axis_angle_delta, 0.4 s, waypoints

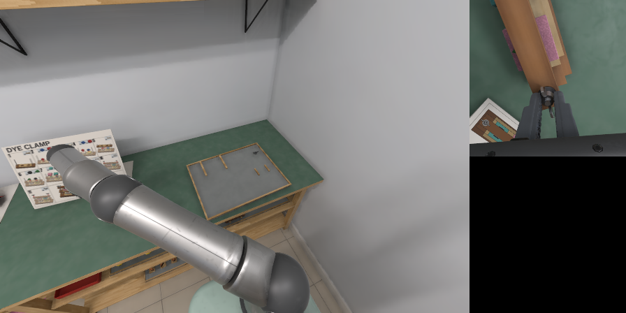R 586 454 916, -1 0 -100, -71 71 0, 14. Base. Camera 7 119 1550, 64 -28 -71, -39 -92 0

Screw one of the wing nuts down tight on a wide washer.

position: 0.0 0.0 0.1; rotation: -0.07 -0.21 -0.97 2.4; gripper: 0.0
base: 0.0 0.0 0.0
